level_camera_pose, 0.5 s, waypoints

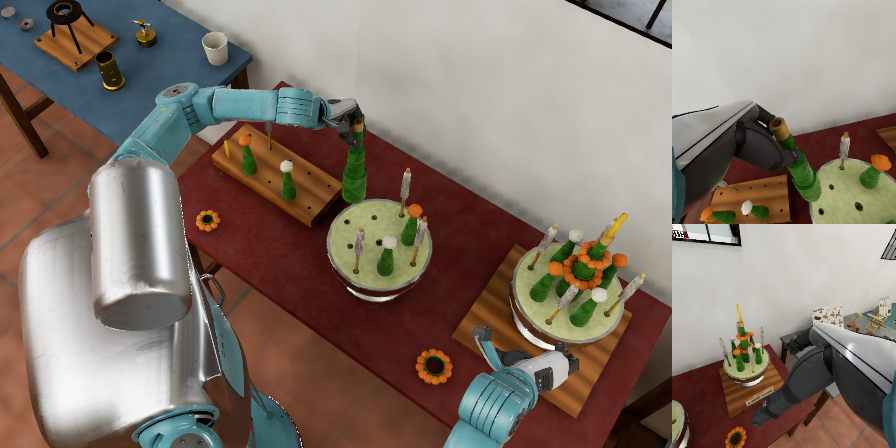R 310 981 351, -2 82 58, 100 0 4, 96, tips 15 -12 123, 21 106 124, 4 106 125. L 57 1112 878, 37 92 -14, -36 0 -93, 3, tips 20 -34 124, 21 -64 127, 5 -40 64. Camera 1533, 1 86 51, 100 -1 0
R578745338498582558600500504096t500500500i500500500m500500500 L514778470537592486464500407003t500500500i500500500m500500500

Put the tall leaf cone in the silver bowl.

L527782445535591480451500413000t502487496i499511497
